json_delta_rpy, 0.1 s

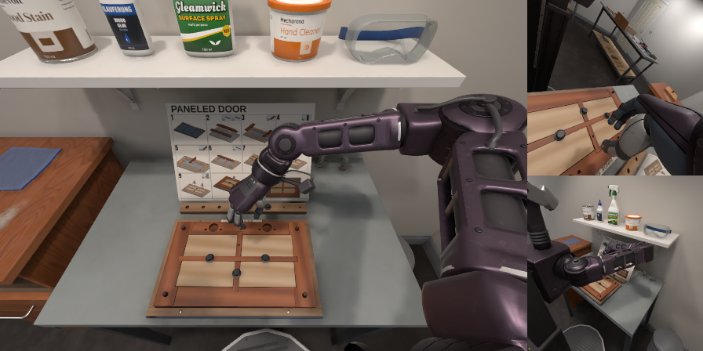R 381 -27 151, 0 0 -100, -35 94 0, 24, tips 12 21 104, 20 57 106, 5 58 105, -8 34 56, -18 33 50. Base. Camera 129 -16 578, 66 -12 -74, -17 -98 0

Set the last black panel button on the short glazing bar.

{"arm": {"position": {"x": 0.2, "y": 0.0, "z": -10.1}}}
